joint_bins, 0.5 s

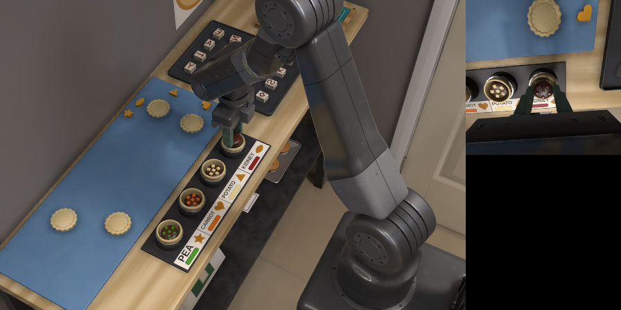R joints 15 41 98 0 41 -15, 472 -179 56, 0 0 -100, -1 -100 0, 35. Torso joints 508. Base. Camera 13 663 1226, 29 -54 -79, -88 -48 0

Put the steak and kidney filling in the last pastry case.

128 131 128 128 126 130 108 128 128 128 128
